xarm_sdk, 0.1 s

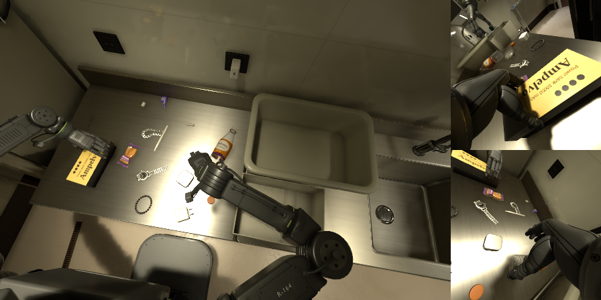R 443 -119 971, 0 0 -100, 77 64 0, 77, tips 13 -6 104, 17 84 106, 4 84 105, -10 85 102, -23 84 88. L 478 310 862, -7 -1 -100, 14 99 -2, 78, tips 13 6 104, 17 -86 105, 3 -84 106, -10 -83 102, -24 -87 86. Base. Camera 249 -210 1666, 38 2 -92, 16 -99 5
right.set_servo_cartesian([443.0, -119.0, 971.0, -179.7, -0.1, 130.0])
right.set_gripper_position(816)
right.move_thumb(13.2, -5.8, 104.1)
right.move_index(17.4, 84.0, 105.5)
right.move_middle(3.6, 84.4, 105.5)
right.move_ring(-10.5, 84.6, 102.1)
right.move_little(-23.4, 84.0, 87.9)
left.set_servo_cartesian([477.9, 310.2, 862.4, -178.9, -3.9, 172.0])
left.set_gripper_position(820)
left.move_thumb(13.0, 5.6, 104.4)
left.move_index(17.2, -85.6, 105.4)
left.move_middle(3.1, -83.8, 106.1)
left.move_ring(-10.3, -83.2, 102.4)
left.move_little(-23.8, -87.4, 86.0)
base.move(0.0, 0.0, 0.0)

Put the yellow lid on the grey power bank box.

right.set_servo_cartesian([442.9, -118.9, 971.0, -179.8, -0.1, 130.0])
right.set_gripper_position(818)
right.move_thumb(13.1, -5.9, 104.1)
right.move_index(17.5, 83.6, 105.7)
right.move_middle(3.5, 84.9, 105.5)
right.move_ring(-10.5, 84.4, 102.1)
right.move_little(-23.7, 84.0, 87.8)
left.set_servo_cartesian([478.2, 309.9, 858.6, -178.9, -3.9, 172.0])
left.set_gripper_position(656)
left.move_thumb(12.0, -8.7, 106.5)
left.move_index(16.7, -77.8, 107.3)
left.move_middle(3.3, -80.3, 106.4)
left.move_ring(-10.4, -79.1, 102.9)
left.move_little(-23.8, -87.5, 86.4)
